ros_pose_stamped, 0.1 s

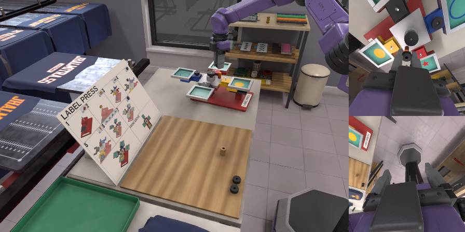R 359 11 389, 0 0 -100, 0 -100 0, 94. L 572 385 163, -1 0 -100, 100 6 -1, 25. Base. Camera -416 963 693, 76 -27 -59, -35 -93 -4
right_pose: {position: {x: 0.3587, y: 0.0108, z: 0.3894}, orientation: {x: -1.000, y: 0.000, z: 0.000, w: 0.001}}
right_gripper: {position: 0.0940}
left_pose: {position: {x: 0.5716, y: 0.3850, z: 0.1628}, orientation: {x: -0.685, y: -0.728, z: 0.006, w: 0.005}}
left_gripper: {position: 0.0248}
base: {forward: 0.0000, left: 0.0000, turn_left: 0.000}

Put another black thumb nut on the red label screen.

right_pose: {position: {x: 0.3585, y: 0.0113, z: 0.3894}, orientation: {x: -1.000, y: 0.000, z: 0.001, w: 0.000}}
left_pose: {position: {x: 0.6210, y: 0.3693, z: 0.1543}, orientation: {x: -0.634, y: -0.774, z: -0.001, w: -0.001}}
left_gripper: {position: 0.0005}
base: {forward: -0.0002, left: 0.0000, turn_left: 0.000}
